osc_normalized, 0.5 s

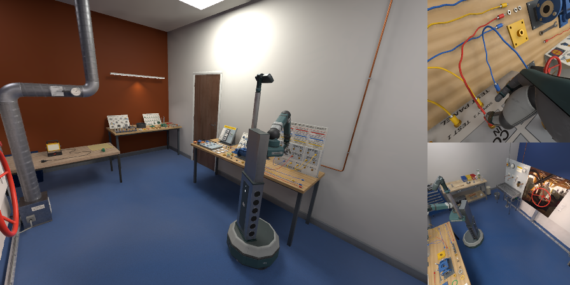R 545 358 1000, 63 -26 -73, -40 70 -59, 14, tips 15 27 124, 15 68 125, 6 44 74. Base. Camera -883 -1442 1711, 24 93 -28, 97 -23 5

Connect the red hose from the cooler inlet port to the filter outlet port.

[-0.440, -0.007, -0.091, 0.280, 0.096, -0.558, 0.72, 0.000, 0.000, 0.000, 0.000, 0.000, 0.000, 0.000, 0.000, 0.000, 0.000, 0.000, 0.000]
